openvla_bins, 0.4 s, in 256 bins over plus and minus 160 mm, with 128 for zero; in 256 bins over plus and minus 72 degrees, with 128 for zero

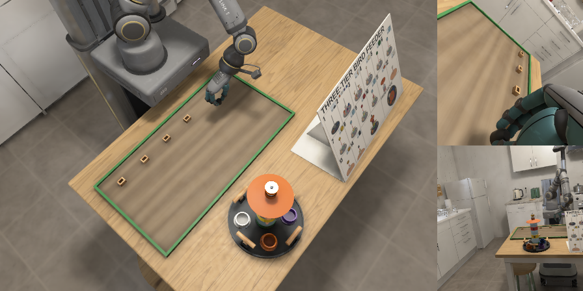R 1 -145 1088, 7 46 89, -86 48 -18, 11, tips 12 27 104, 20 50 106, 5 51 105. Base. Camera 1001, -7 -47 -88

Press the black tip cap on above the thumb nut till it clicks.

147 163 64 126 115 102 0 128 128 128 128 128 128 128 128 128 128 128 128
